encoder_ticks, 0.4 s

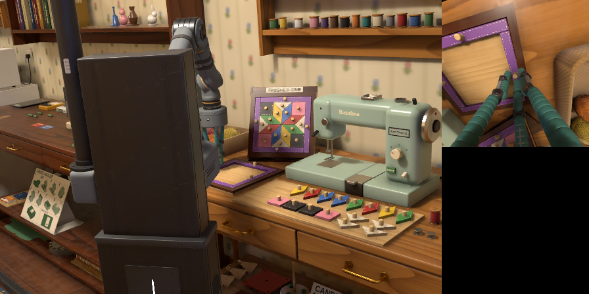R joints -25 27 52 94 -10 40 -8, 611 49 796, 0 0 -100, 7 100 0, 22. Torso joints 736. Base. Camera -1140 -462 1376, 93 26 -28, 25 -97 -8
1768,2353,2635,3119,1931,2498,1955,22,736,0,0,2048

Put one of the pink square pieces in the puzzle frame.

1774,2370,2558,3184,1927,2513,1927,22,736,0,0,2048
